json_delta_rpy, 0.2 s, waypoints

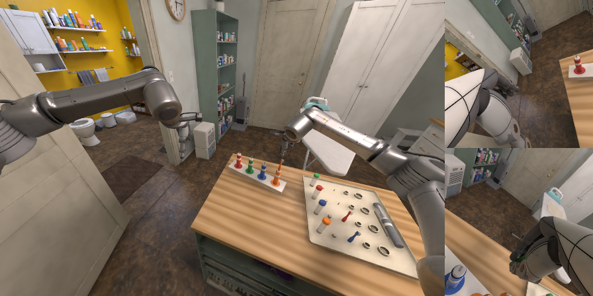R 734 -374 204, 4 -2 -100, 89 -46 4, 2, tips 17 40 134, 25 57 134, 6 60 135, -11 46 60. L 639 92 338, 0 0 -100, -100 0 0, 104, tips 9 10 133, 25 -112 135, 6 -113 135, -11 -113 131. Base. Camera 145 -9 663, 82 -7 -57, -8 -100 0

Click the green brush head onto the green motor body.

{"right": {"position": {"x": 18.8, "y": 48.8, "z": 13.9}, "rotation": {"roll": -0.1, "pitch": 0.0, "yaw": 0.1}, "grip": 0.00, "thumb": {"thumb_x": -1.0, "thumb_y": 12.0, "thumb_z": -4.0}, "index": {"index_x": -1.0, "index_y": -4.4, "index_z": -1.8}, "middle": {"middle_x": -0.2, "middle_y": -8.5, "middle_z": -3.9}, "ring": {"ring_x": -0.1, "ring_y": 0.0, "ring_z": -0.1}}, "left": {"position": {"x": 0.0, "y": 0.0, "z": -0.4}}, "base": {"forward": 0.1, "left": -0.1, "turn_left": 0.0}}
